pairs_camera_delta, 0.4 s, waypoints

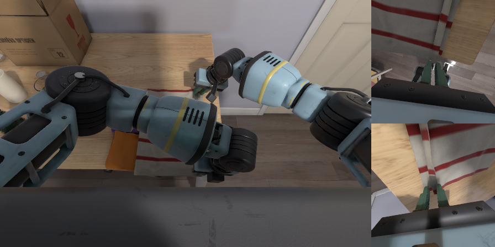R 53 -128 716, -36 23 91, -93 -12 -34, 18. L 48 144 547, -29 43 86, 96 16 24, 10. Base. Head 0 58. Camera 1334, 0 -53 -85

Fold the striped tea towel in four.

R: position x=+21 y=-4 z=-7 rotation rx=+0.0 ry=+5.0 rz=-1.2 grip=+2 | L: position x=+20 y=-4 z=-7 rotation rx=-0.5 ry=+5.6 rz=-2.8 grip=+12
